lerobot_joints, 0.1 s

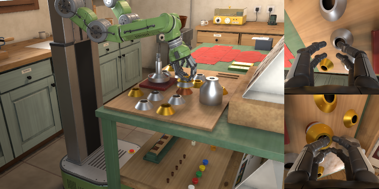R joints -16 -5 44 63 149 94 158, 590 -65 93, 40 7 -91, 90 16 41, 0, tips 18 -7 146, 18 8 146, -18 4 146, -18 -7 146. L joints -15 -20 49 70 120 121 -140, 461 176 61, 11 29 -95, -33 -89 -31, 26, tips 18 21 146, 18 -21 146, -18 -21 146, -18 21 147. Torso joints 783. Base. Camera 974 -1160 481, -46 80 -38, 87 49 -3
{"right_j1.pos": -15.7, "right_j2.pos": -5.2, "right_j3.pos": 44.0, "right_j4.pos": 63.5, "right_j5.pos": 149.4, "right_j6.pos": 93.7, "right_j7.pos": 157.7, "right_grip.pos": 0, "right_thumb_x.pos": 18.4, "right_thumb_y.pos": -6.7, "right_thumb_z.pos": 146.3, "right_index_x.pos": 18.4, "right_index_y.pos": 8.3, "right_index_z.pos": 146.3, "right_middle_x.pos": -18.4, "right_middle_y.pos": 4.0, "right_middle_z.pos": 146.2, "right_ring_x.pos": -18.4, "right_ring_y.pos": -6.7, "right_ring_z.pos": 145.9, "left_j1.pos": -14.9, "left_j2.pos": -19.7, "left_j3.pos": 49.4, "left_j4.pos": 70.5, "left_j5.pos": 120.4, "left_j6.pos": 121.3, "left_j7.pos": -139.8, "left_grip.pos": 21, "left_thumb_x.pos": 18.4, "left_thumb_y.pos": 21.0, "left_thumb_z.pos": 146.3, "left_index_x.pos": 18.4, "left_index_y.pos": -21.4, "left_index_z.pos": 146.5, "left_middle_x.pos": -18.4, "left_middle_y.pos": -20.6, "left_middle_z.pos": 146.5, "left_ring_x.pos": -18.4, "left_ring_y.pos": 20.8, "left_ring_z.pos": 146.9, "t1.pos": 783.1, "forward.pos": 0.0, "left.pos": 0.0, "turn_left.pos": 0.0}

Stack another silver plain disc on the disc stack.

{"right_j1.pos": -15.9, "right_j2.pos": -5.1, "right_j3.pos": 44.0, "right_j4.pos": 63.4, "right_j5.pos": 149.3, "right_j6.pos": 93.8, "right_j7.pos": 157.8, "right_grip.pos": 0, "right_thumb_x.pos": 18.4, "right_thumb_y.pos": -0.7, "right_thumb_z.pos": 144.3, "right_index_x.pos": 18.4, "right_index_y.pos": 0.3, "right_index_z.pos": 143.3, "right_middle_x.pos": -18.4, "right_middle_y.pos": -4.0, "right_middle_z.pos": 143.2, "right_ring_x.pos": -18.4, "right_ring_y.pos": 1.3, "right_ring_z.pos": 142.9, "left_j1.pos": -14.8, "left_j2.pos": -19.2, "left_j3.pos": 48.0, "left_j4.pos": 70.2, "left_j5.pos": 121.5, "left_j6.pos": 119.6, "left_j7.pos": -138.6, "left_grip.pos": 17, "left_thumb_x.pos": 18.4, "left_thumb_y.pos": 17.0, "left_thumb_z.pos": 146.3, "left_index_x.pos": 18.4, "left_index_y.pos": -16.4, "left_index_z.pos": 146.4, "left_middle_x.pos": -18.4, "left_middle_y.pos": -15.6, "left_middle_z.pos": 146.5, "left_ring_x.pos": -18.4, "left_ring_y.pos": 14.8, "left_ring_z.pos": 146.9, "t1.pos": 783.1, "forward.pos": 0.0, "left.pos": 0.0, "turn_left.pos": 0.0}
